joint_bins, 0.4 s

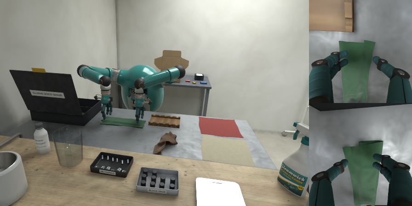R joints 127 56 -88 89 -75 85 59, 561 -114 53, 2 0 -100, -100 -1 -2, 59, tips 0 -39 146, 12 38 146, -12 38 147. L joints 137 55 -103 88 -67 77 57, 563 113 52, 3 0 -100, 100 1 3, 59, tips 0 39 145, 12 -37 147, -12 -38 146. Torso joints 370. Base. Camera 1723 395 621, -92 -15 -36, -17 99 3

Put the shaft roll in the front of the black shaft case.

125 140 128 153 127 125 141 120 128 128 128 128 128 128 128 128 128 128 139 127 153 125 124 140 121 128 128 128 128 128 128 128 128 128 128 128 128 128
